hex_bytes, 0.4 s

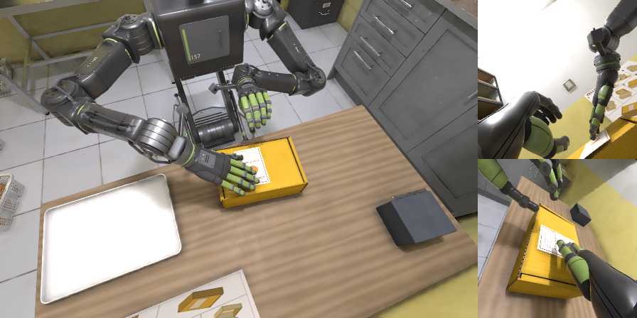R -51 564 239, 3 100 -2, 99 -4 -14, 30, tips 56 104 75, 27 143 97, 4 154 101, -18 145 97, -40 124 85. L 41 481 349, 21 35 -91, 1 93 36, 32, tips 15 -23 125, 21 -70 125, 4 -70 126, -13 -70 121, -28 -72 109. Base. Camera 1447, 1 89 46, 100 -1 0

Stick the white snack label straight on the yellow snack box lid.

8037FB7C2800800800D9780080080080080080080B7EC7FF80080080080080080077B7F081579382780687280188E7F380175C7FE7FF7707FA80076780080C768800800800800
